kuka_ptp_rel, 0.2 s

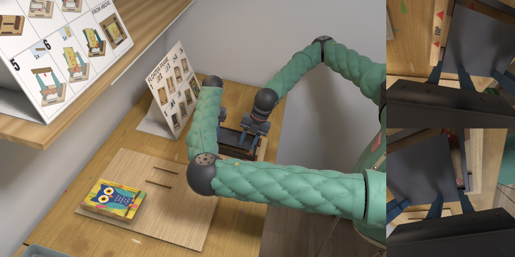R joints 73 67 -89 138 -112 74 163, 537 -240 84, 15 15 -98, -99 3 -15, 37. L joints 78 2 -88 84 -96 100 -7, 685 -240 85, -15 16 -98, -99 -3 14, 38. Torso joints 671. Base. Camera 504 956 1008, 17 -78 -60, -95 -28 10

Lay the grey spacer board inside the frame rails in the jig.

R: GRIP(35.9)
L: PTP_REL {A1 -0.01, A2 -0.02, A3 -0.01, A4 0.03, A5 -0.01, A6 0.00, A7 0.05}
L: GRIP(36.4)
